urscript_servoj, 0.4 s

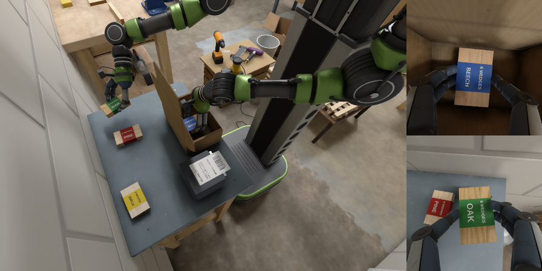R joints 15 13 65 53 -78 37, 623 -239 88, 56 13 -82, 22 -97 0, 53, tips 0 -33 145, 12 34 146, -12 39 147. L joints -42 -9 86 26 -38 110, 393 -51 41, 37 1 -93, 2 -100 -1, 56, tips 0 36 145, 12 -37 147, -12 -37 146. Torso joints 816. Base. Camera 571 356 662, -26 -46 -85, -88 48 2
servoj([0.2604, 0.2265, 1.1337, 0.9169, -1.3535, 0.6478]) # right
rq_move(149) # right
set_thumb([0.000, -0.033, 0.145]) # right
set_index([0.012, 0.034, 0.146]) # right
set_middle([-0.012, 0.039, 0.147]) # right
servoj([-0.7314, -0.1584, 1.5081, 0.4576, -0.6672, 1.9137]) # left
rq_move(143) # left
set_thumb([0.000, 0.036, 0.145]) # left
set_index([0.012, -0.037, 0.147]) # left
set_middle([-0.012, -0.037, 0.146]) # left
set_torso([0.816])
set_base([0.000, 0.000, 0.0000])

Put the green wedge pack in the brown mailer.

servoj([0.2604, 0.2259, 1.1348, 0.9173, -1.3539, 0.6478]) # right
rq_move(179) # right
set_thumb([0.000, -0.018, 0.141]) # right
set_index([0.012, 0.025, 0.145]) # right
set_middle([-0.012, 0.022, 0.144]) # right
servoj([-0.7304, -0.1353, 1.4351, 0.4935, -0.6219, 1.8711]) # left
rq_move(135) # left
set_thumb([0.000, 0.039, 0.145]) # left
set_index([0.012, -0.039, 0.147]) # left
set_middle([-0.012, -0.039, 0.146]) # left
set_base([0.000, 0.000, -0.0002])
